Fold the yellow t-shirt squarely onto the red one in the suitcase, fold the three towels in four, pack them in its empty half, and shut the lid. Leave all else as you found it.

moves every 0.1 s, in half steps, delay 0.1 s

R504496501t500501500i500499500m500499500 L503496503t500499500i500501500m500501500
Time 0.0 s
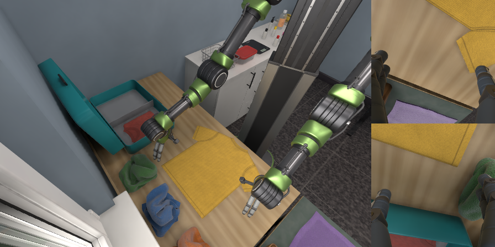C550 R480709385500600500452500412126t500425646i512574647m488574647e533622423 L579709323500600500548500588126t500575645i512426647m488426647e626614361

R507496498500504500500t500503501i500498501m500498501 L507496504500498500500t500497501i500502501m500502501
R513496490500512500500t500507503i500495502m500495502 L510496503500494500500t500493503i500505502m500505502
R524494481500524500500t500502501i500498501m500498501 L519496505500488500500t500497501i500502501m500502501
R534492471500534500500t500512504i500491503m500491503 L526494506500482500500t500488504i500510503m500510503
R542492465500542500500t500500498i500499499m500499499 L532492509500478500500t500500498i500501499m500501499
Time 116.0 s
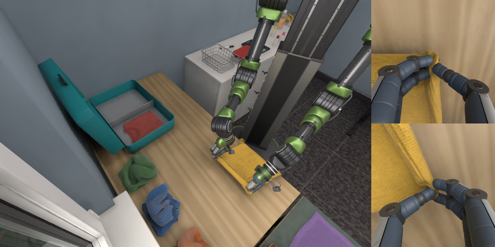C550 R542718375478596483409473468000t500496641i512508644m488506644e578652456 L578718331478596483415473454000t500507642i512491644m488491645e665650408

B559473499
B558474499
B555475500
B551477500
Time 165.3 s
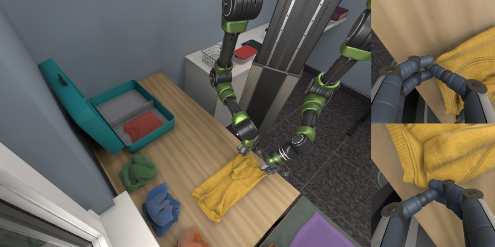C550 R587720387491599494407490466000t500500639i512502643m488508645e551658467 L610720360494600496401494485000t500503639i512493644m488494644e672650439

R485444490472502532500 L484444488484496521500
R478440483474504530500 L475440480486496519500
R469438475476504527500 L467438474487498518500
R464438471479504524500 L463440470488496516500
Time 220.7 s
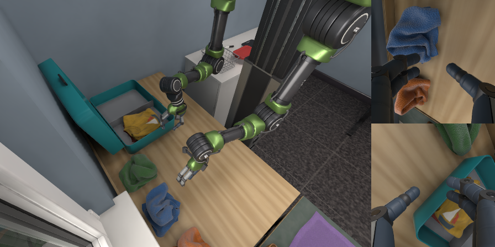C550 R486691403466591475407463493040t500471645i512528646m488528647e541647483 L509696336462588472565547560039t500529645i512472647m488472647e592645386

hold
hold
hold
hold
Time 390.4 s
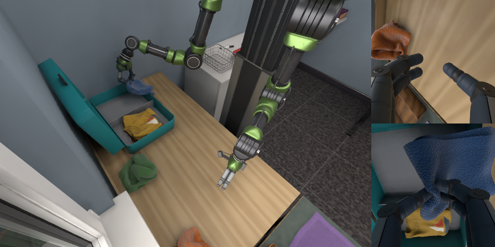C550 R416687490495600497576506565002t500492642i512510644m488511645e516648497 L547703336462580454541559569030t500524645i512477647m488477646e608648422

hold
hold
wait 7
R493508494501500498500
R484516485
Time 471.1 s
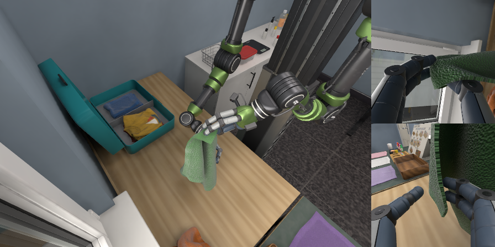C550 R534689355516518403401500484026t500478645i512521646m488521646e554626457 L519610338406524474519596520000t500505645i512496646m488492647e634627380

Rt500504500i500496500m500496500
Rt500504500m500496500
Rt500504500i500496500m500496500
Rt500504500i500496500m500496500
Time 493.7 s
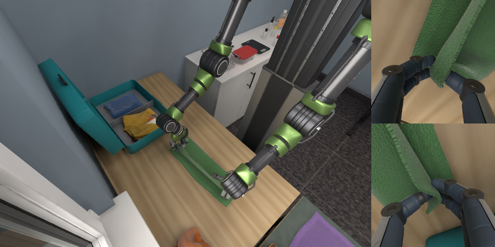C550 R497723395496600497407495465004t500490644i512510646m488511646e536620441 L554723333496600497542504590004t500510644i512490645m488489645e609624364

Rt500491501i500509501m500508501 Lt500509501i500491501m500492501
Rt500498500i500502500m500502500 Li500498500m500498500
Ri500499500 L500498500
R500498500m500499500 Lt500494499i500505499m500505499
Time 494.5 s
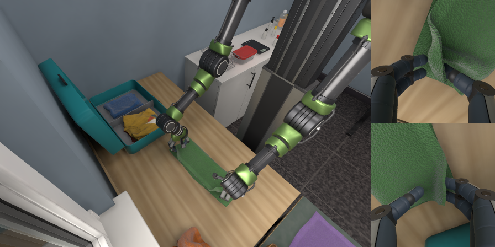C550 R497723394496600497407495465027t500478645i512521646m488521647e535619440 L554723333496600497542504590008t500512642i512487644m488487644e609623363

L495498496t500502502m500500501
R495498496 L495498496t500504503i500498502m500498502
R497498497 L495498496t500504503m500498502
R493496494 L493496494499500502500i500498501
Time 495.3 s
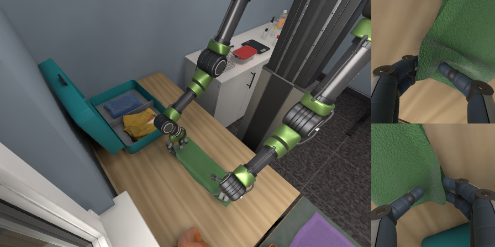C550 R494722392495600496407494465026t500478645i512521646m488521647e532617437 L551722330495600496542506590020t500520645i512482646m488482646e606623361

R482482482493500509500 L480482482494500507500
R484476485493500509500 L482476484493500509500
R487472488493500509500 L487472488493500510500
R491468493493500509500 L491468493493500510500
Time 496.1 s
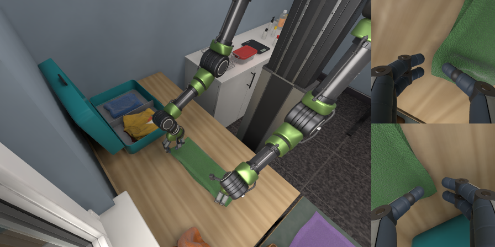C550 R489714388486598490408483465026t500478645i512521646m488521647e538621443 L546714326486598490542515590026t500522646i512479647m488479647e612624365

R503470503496500505500 L503470503
R503480503 L503480503497500503500
hold
hold
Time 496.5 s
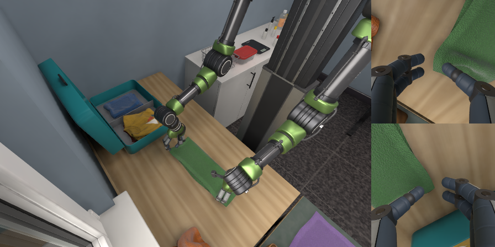C550 R490710388484598488408480466026t500478645i512521646m488521647e541622446 L546710327484598487541518589026t500522646i512479647m488479647e614625367

R502498501
hold
hold
hold
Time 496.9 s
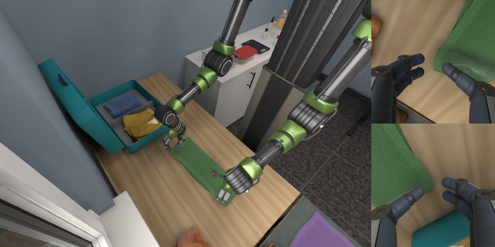C550 R490710388484598488408480466026t500478645i512521646m488521647e541622446 L546710327483598487541519589026t500522646i512479647m488479647e614625367

hold
L503498503
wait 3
R509492496498508499500t500499500i500501500m500501500 L510488495498500501500
R519486491496516499500t500498500i500502500m500502500 L518478487495502503500t500501500m500499500
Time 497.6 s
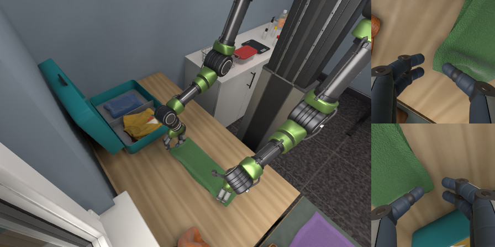C550 R490710388484598488408480466026t500478645i512521646m488521647e541622446 L547710327483598487541519589026t500522646i512479647m488479647e615625367

R532480484495528496500 L529464477491502504500
R541476481495538495500t500497500i500503500m500503500 L535456471488504507500i500499500
R546472476496544493500m500503500 L542450468486504506500m500499500
R549470474494548492500t500496500i500504500m500504500 L543448465485504508500t500501500m500499500
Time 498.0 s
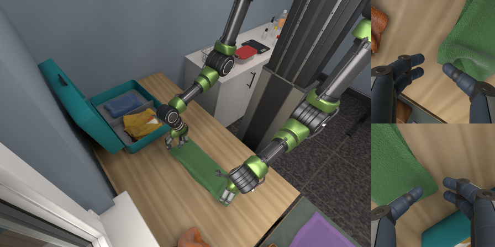C550 R494707385484598488404481481031t500475645i512524646m488523647e545624448 L551705323481597483542524588027t500523646i512478647m488479647e620626371

R549470473494548492500 L545446465486504506500i500499500
R551472475494548492500t500497500i500504500m500503500 L545446465486504506500m500499500
R551472473495548490500t500498500i500502500 L543446466484504506500
R555476474495548490500t500497500i500502500m500503500 L542450468483504508500
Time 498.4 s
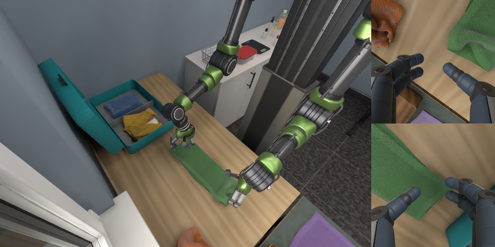C550 R502703381485598490401485507038t500472645i512527646m488527647e550625452 L558696317477594476543532585029t500524646i512478647m488478647e626627375

R556478472496548491500t500498500m500502500 L540454470483504508500
R560482471496548491500t500498500i500502500m500503500 L539458472483504510500
R561484470499548489500i500502500 L536462475483504510500
R563488470499548489500t500498500i500503500m500502500 L536466477483504510500
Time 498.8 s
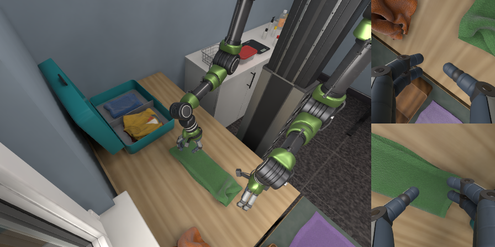C550 R511699376487599492406490533043t500469645i512529646m488530647e554626455 L564689312472591469543541580029t500524646i512477647m488477647e631627380

R561488470501550490500 L536468477483504510500
R561488470501550490500t500497500i500502500m500502500 L534468476481504509500
R560490471501548490500t500498500 L533468478481504509500
R558490473499546489500t500498500i500502500m500502500 L531468480483504510500
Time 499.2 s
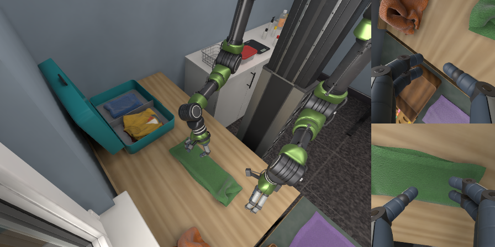C550 R521698371491599496418495557047t500467645i512531646m488531647e557626457 L569684308466586461542551575029t500524646i512477647m488477647e634626385

R551490475498540491500 L528472483485502508500
R543492479498532491500 L523476486488502507500
R529494487499520496500 L517484492
hold
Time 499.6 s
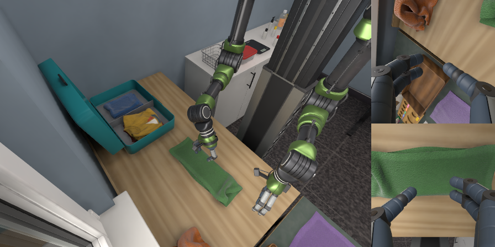C550 R529696367495600497432499573050t500466645i512533646m488533647e558627458 L573679305461581455541559570029t500524646i512477647m488477647e636626389

R506498500500504500500 L504496499
hold
hold
hold
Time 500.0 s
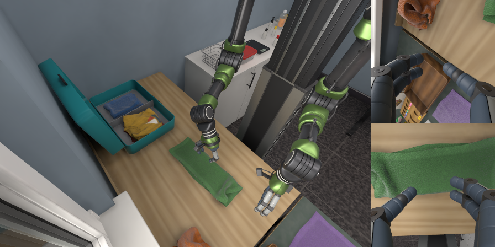C550 R530696367495600497434499575050t500466645i512533646m488533647e558627458 L574679304461580454541560569029t500524646i512477647m488477647e637626389

R499502502 L501502502
R499514502e499514498 L501514502e500514500
R500532500e499532498 L501532502e500532500
R502552501e499548498 L501552502e500548500
R502566501e499556498 L499566502e500556500
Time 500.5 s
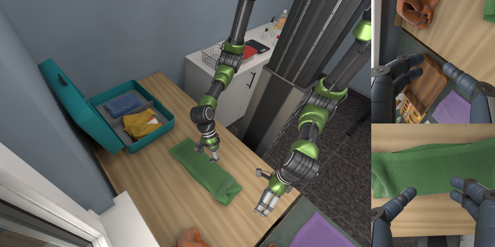C550 R530699367495600497434499575050t500466645i512533646m488533647e558630458 L574682304461580454541560569029t500524646i512477647m488477647e637630389

R501566502e499558498 L499566502e500558500
R501564502e500558500 L501564502e500558500
R499556502e500558500 L502556501e500558500
R501554502e500558500 L501554502e500558500
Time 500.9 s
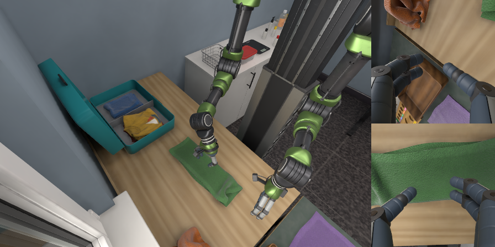C550 R530710367495600497434499575050t500466645i512533646m488533647e558639458 L574692304461580454541560569029t500524646i512477647m488477647e637639389

R501552502e500558500 L501552502e500558500
R501546502e499558502 L501544502e501558498
R501530502e499544502 L501530502e500544500
R500514500
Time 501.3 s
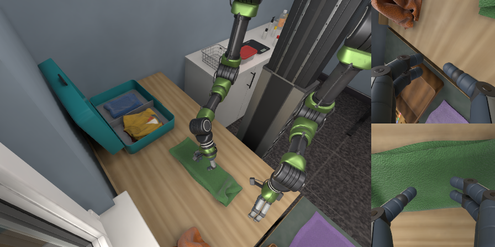C550 R530718367495600497434499575050t500466645i512533646m488533647e558648458 L574701304461580454541560569029t500524646i512477647m488477647e637648389

hold
hold
hold
R501506504
R502514507501500498500
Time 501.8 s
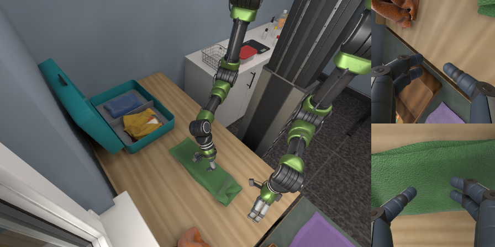C550 R530719367495600497434499575050t500466645i512533646m488533647e558649458 L574702304461580454541560569029t500524646i512477647m488477647e637649389

R504522509501500496500
R504526509
R504528507501500496500
R504530509501500496500
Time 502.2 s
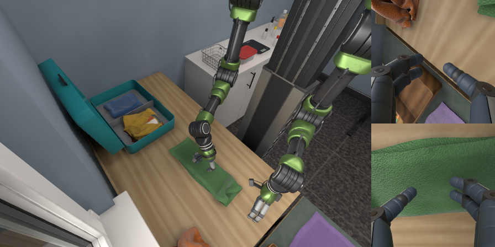C550 R530722368497600498434500575050t500466645i512533646m488533647e558649458 L574702304461580454541560569029t500524646i512477647m488477647e637649389

R502530507
R502528507
R503526505
R503522505
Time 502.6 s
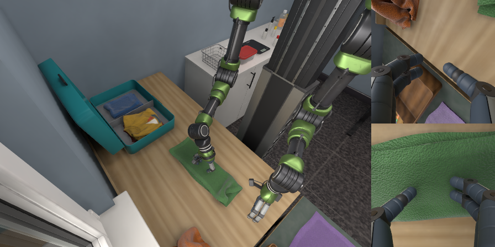C550 R530727369499600498434500575050t500466645i512533646m488533647e558649457 L574702304461580454541560569029t500524646i512477647m488477647e637649389

R503514503
hold
R503506503
hold
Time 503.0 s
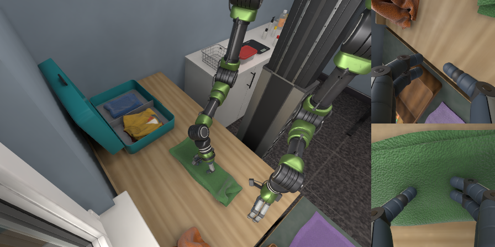C550 R530729369498600498434500575050t500466645i512533646m488533646e558649457 L574702304461580454541560569029t500524646i512477647m488477647e637649389

R501506502501498498500
hold
hold
R503506503500500500500
hold
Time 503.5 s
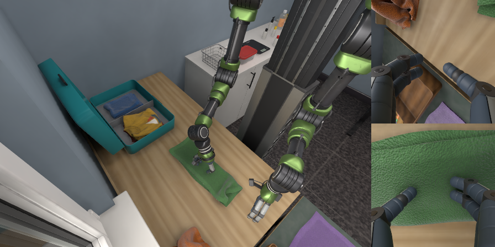C550 R530729369499600499434500575050t500466645i512533646m488533646e557649456 L574702304461580454541560569029t500524646i512477647m488477647e637649389

hold
Rt500499501i500499501
Rt500503500i500497500m500498500
Rt500512498i500491499m500491499
Rt500520494i500484497m500484497
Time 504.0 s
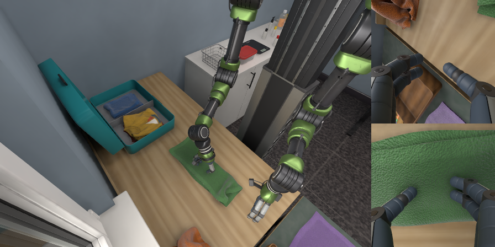C550 R531729368498600499434500575046t500469645i512532646m488532646e557649456 L574702304461580454541560569029t500524646i512477647m488477647e637649389

Rt500520494i500484497m500484497
Rt500515495i500486497m500486497
R501502502t500505500i500493500m500493500
Rt500500502i500497501m500497501
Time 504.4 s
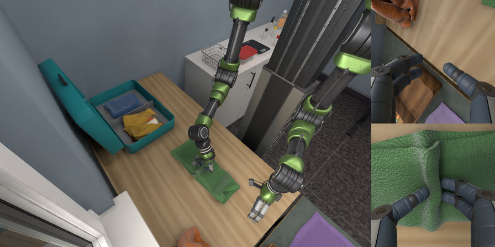C550 R531729369498600499434500575013t500487640i512517644m488517643e557649456 L574702304461580454541559569029t500524646i512477647m488477647e637649389

Rt500496503i500501501m500501501
Rt500491504i500506502m500506502
Rt500488503i500509502m500509502
Rt500488503i500509502m500510503
Rt500489502i500509502m500510503
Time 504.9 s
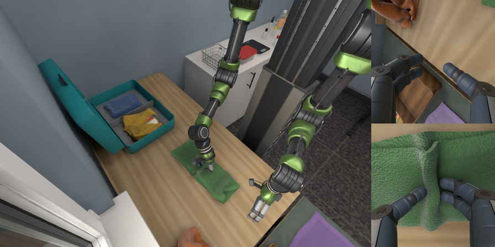C550 R531729369499600499434500575024t500479644i512520645m488520645e557649456 L574702304461580454541560569029t500524646i512477647m488477647e637649389

Rt500491502i500508502m500509503
Ri500507502m500508502
Rt500498500i500503501m500503501
Rt500507498i500496499m500496499
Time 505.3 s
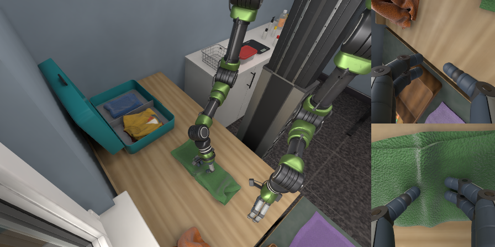C550 R531729368498600498434500575038t500471646i512526647m488525646e557649456 L574702304461580454541560569029t500524646i512477647m488477647e637649389

Rt500515495i500489497m500489497
R501506504t500522492i500484495m500484495
Rt500523491i500482494m500482494
Rt500518493i500485495m500485495
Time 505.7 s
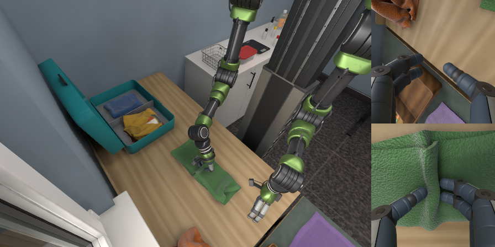C550 R531729369499600499434500575008t500488640i512514643m488513643e557649457 L574702304461580454541560569029t500524646i512477647m488477647e637649389

Rt500509498i500491498m500491498
Rt500506499i500493499m500493499
Rt500505500i500495500m500495500
Rt500510497i500491498m500491498
Rt500510497
Rt500516492i500485494m500485494
R501504502
Rt500522488i500480491m500480491
Rt500523487i500479491m500480491
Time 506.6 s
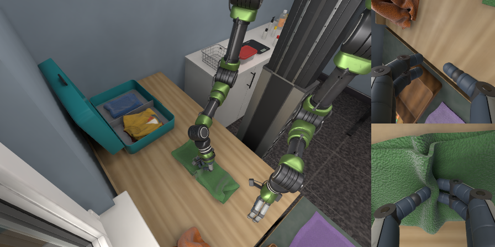C550 R531729369498600499434500575004t500490642i512511644m488510644e557649457 L574702304461580454541560569029t500524646i512477647m488477647e637649389

R501504502m500479490
Rt500524486i500479490
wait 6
R501496502
R501484502
R501468502
R501454502
R501444502
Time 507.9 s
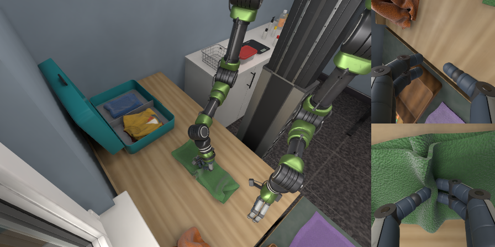C550 R531727369499600499434500575004t500490642i512511644m488510644e558649458 L574702304461580454541559569029t500524646i512477647m488477647e637649389

R501440502
R501440502499500502500
R500440500
R502440501
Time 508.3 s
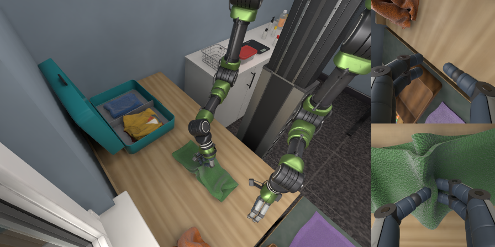C550 R531717369498600498434500575004t500490642i512511644m488510644e559649459 L574702304461580454541560569029t500524646i512477647m488477647e637649389

R502440501
R501448502
R501460502
R499474502
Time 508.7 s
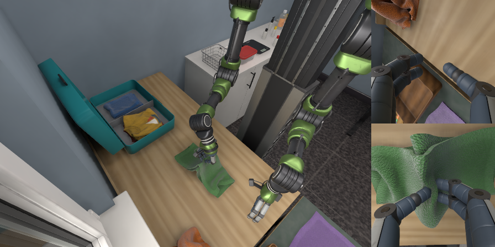C550 R531709369498600498434500575004t500490641i512511644m488510644e559649460 L574702304461580454541560569029t500524646i512477647m488477647e637649389

hold
R499494502
hold
hold
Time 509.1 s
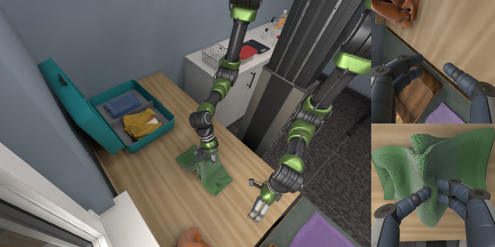C550 R531706369498600498434500575004t500490641i512511644m488510644e559649460 L574702304461580454541560569029t500524646i512477647m488477647e637649389

hold
R501482502498500501500
R501464502
R501444502497500503500
R501432502497500503500
R502422501496500505500
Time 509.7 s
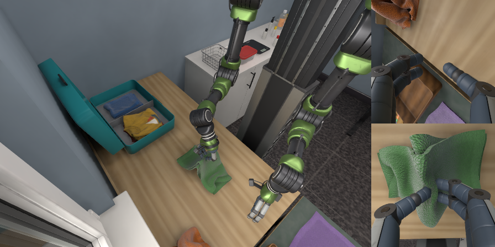C550 R531701369497600497434500575004t500490641i512511644m488510644e560650461 L574702304461580454541560569029t500524646i512477647m488477647e637649389

R502416501496500505500
R501414502496500505500
R499412504496500505500
R495416509496502505500
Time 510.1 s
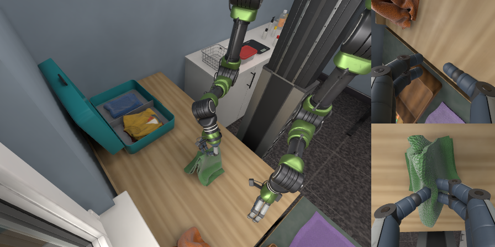C550 R531688369494600495434500575004t500490641i512511644m488510644e560650461 L574702304461580454541560569029t500524646i512477647m488477647e637649389

R490418514496502505500
R482426526495504505500
R474432534495506505500
R466438544492510506500
